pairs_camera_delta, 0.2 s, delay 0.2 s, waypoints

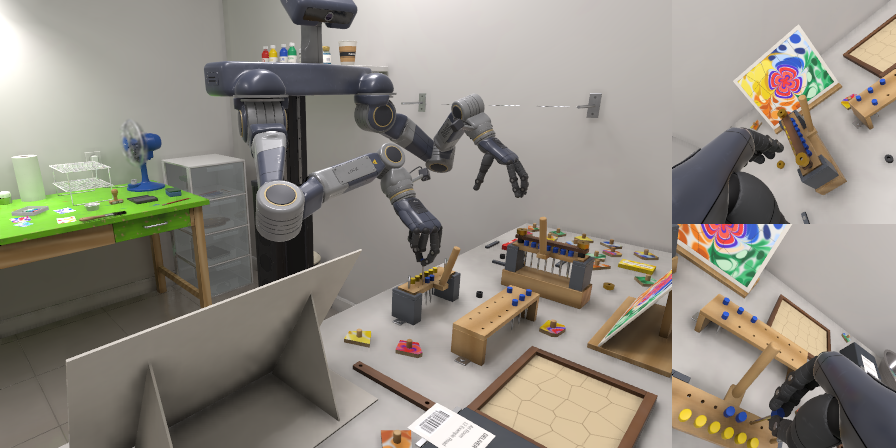R 198 77 988, 1 96 29, 60 23 -77, 3, tips 15 36 124, 24 54 125, 7 55 126, -10 43 56, -22 42 51. L 432 -92 1170, 0 96 29, -71 -20 67, 96, tips 15 12 123, 21 -106 124, 4 -106 125, -13 -107 122, -28 -104 102. Base. Camera 509, -1 -96 -29

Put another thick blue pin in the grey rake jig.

R: position x=+3 y=+23 z=+14 rotation rx=-0.1 ry=+0.1 rz=-0.2 grip=-3 thumb thumb_x=-1 thumb_y=+7 thumb_z=-2 index index_x=-1 index_y=-2 index_z=-1 middle middle_x=+0 middle_y=-6 middle_z=-2 ring ring_x=+0 ring_y=+0 ring_z=+0 little little_x=+0 little_y=+0 little_z=+0 | L: position x=+0 y=+0 z=+0 | base forward=+0 left=+0 turn_left=+0.0
